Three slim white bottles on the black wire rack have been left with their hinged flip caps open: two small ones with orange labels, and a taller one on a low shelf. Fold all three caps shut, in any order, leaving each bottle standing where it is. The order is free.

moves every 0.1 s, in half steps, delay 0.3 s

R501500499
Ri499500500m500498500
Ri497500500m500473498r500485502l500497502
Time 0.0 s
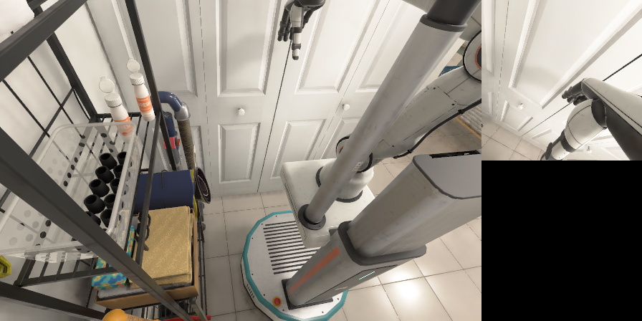C549 R550577459500600500485500599136t521485675i530648677m506649678r482650673l460647646e616529342

R501498501i494500500m501437479r501441491l502469509
Ri493500499m502423446r502416458l509424494
Rm503445439r503430424l510414454
Rm502477457r501468434l506446436
Rm501495484r501495466l501486452
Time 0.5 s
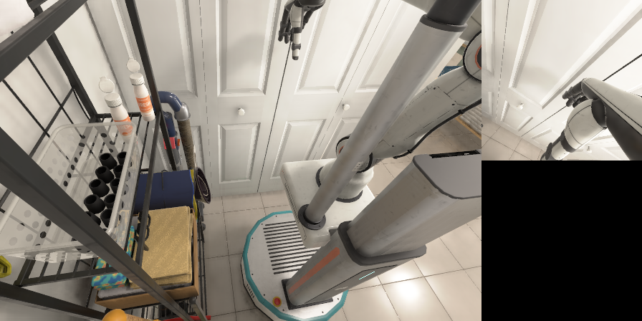C549 R550577459500600500485500599118t521485675i525648677m506600666r483607670l462626654e616529342

Rm500499491l500501478
Ri500501500m500500493r501500498l501501491
R487500501499500499500t500506501i500496500m500500495r501500498
R466498501494498497500t500511501i500490500
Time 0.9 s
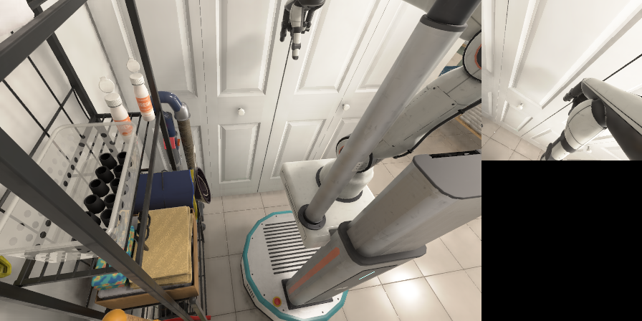C549 R550577459500600500485500599097t521484675i522643678m509562612r485557596l469555591e616529342

R438498497492494494500t500513501i500488500
R414498489490494493500t500513500i500489499
R405496473493492493500t500512500i500488500
R408494457496490496500t500512500i500488500
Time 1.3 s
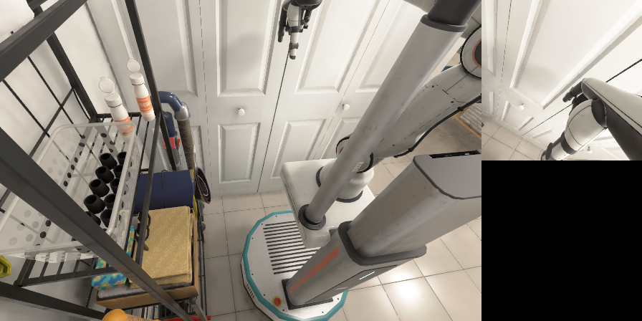C549 R545576459501600498484502599084t522493676i522635678m509562606r486557594l470555585e613527348

R416490441500490500500t500513500i500488500
R423490435504488502500t500512500i500495500
R429490429506488503500t500499500
R434490425505488506500t500499500i500498500m500500499r500500499l500501499
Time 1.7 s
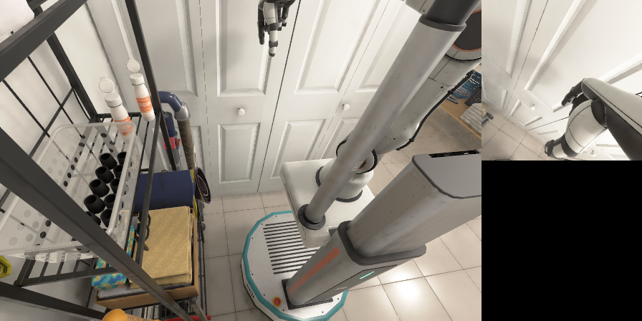C549 R524576452507600494478507597061t522508677i522620678m509562606r486557594l470555585e608526358

R437488420504486507500t500501500m501500500r499500500l501500500
R441488418507486507500t500502500i500499500m500500499
R444490418507486507500t500502500i500499500m500500499r500500499l500500499
R444490416508486509500i499500500m499500500r500500501l500501500
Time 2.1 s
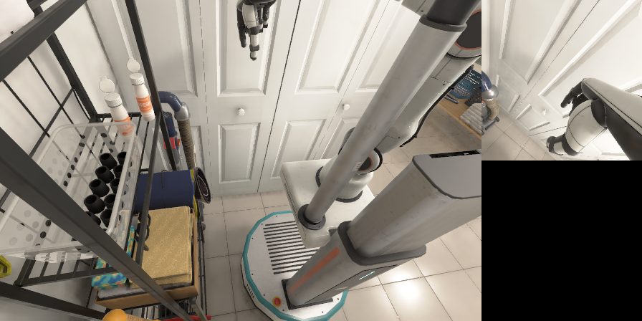C549 R508573437506600500469502595054t522513677i522615678m509562605r486557593l470556584e610526360

R444490416507486510500t500502500i500499500m500500499r500500499l500500499
R446490414507484510500t500503500m500500501r500500501l501500501
R446490414508484509500t500502500i500499500m501500500r500501500l501500500
R448492414508484509500m500500499r500501499l501500499
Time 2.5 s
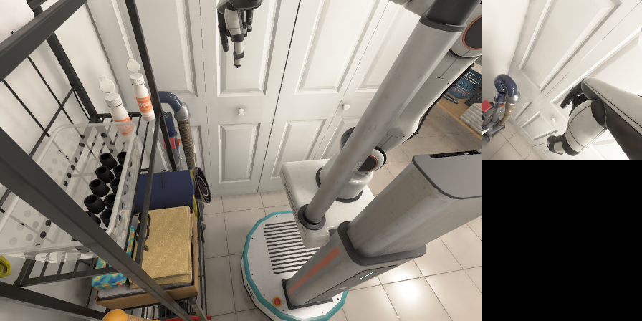C549 R494571418501600508460493591051t522515677i522614678m508562605r486557593l469556584e611526362

R448494414508484512500t500501500i499500500m500500501r500500501l500500501
R447492416508486512500r500500501l500500501
R444492416508486512500i500501500r500500501
R443494417508484512500
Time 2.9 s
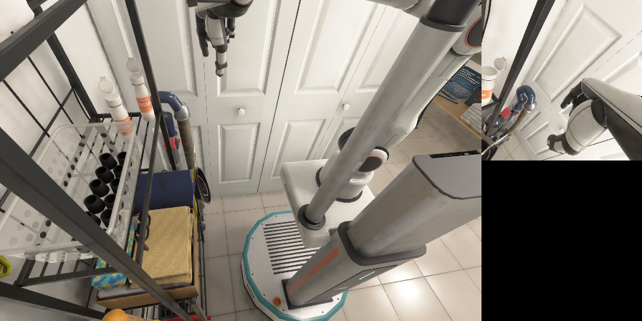C549 R481569400494599516451483585049t522518677i522613678m509562604r486557593l470556584e608525364

R441496421508484512500
R436496428509484513500
R426496435509486513500
R420500446508488512500
